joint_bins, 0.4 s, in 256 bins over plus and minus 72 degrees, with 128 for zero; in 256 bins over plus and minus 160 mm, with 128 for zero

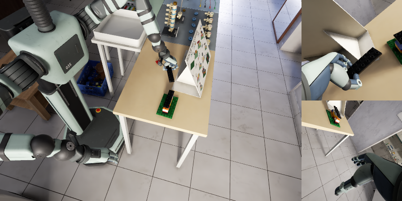R joints 127 76 44 118 41 1 -85, 453 -291 151, 0 0 -100, 82 57 0, 81, tips 13 -10 103, 18 89 104, 3 90 105, -11 90 102. L joints 131 18 -2 111 19 11 15, 498 352 108, -9 -5 -100, -82 -56 10, 17, tips 14 -18 91, 14 -58 92, 5 -38 53, -8 -36 47. Torso joints 742. Base. Camera 710 -426 908, -22 53 -82, 91 42 3

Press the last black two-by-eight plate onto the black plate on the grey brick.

128 128 128 128 128 128 128 255 128 128 128 128 128 128 128 128 128 128 128 128 117 105 151 113 161 100 187 5 128 128 128 128 128 128 128 128 128 128 128 128 128 128 128 128
